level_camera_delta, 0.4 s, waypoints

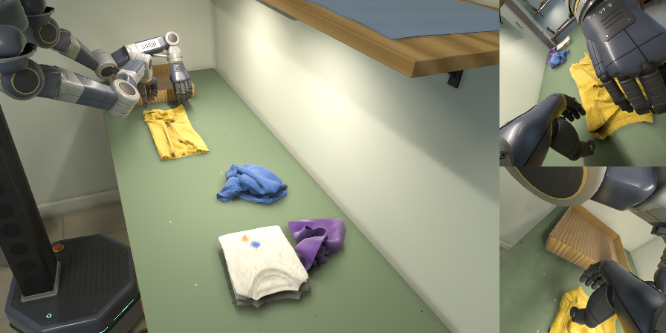R -428 717 1546, 0 100 0, -17 0 99, 50, tips 15 15 124, 21 80 125, 4 80 125, -12 79 121, -28 82 109. L -298 719 1603, 1 100 -3, -39 3 92, 50, tips 15 -16 124, 21 -81 125, 4 -81 125, -12 -83 122, -27 -85 109. Base. Camera 1563, 1 56 83, 100 -1 0

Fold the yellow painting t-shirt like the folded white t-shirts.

R501535501499497501496t500503500i500498500m500497500r500498500l500497500 L500533500499501500495t500500499i500503500m500504500r500507500l500506500
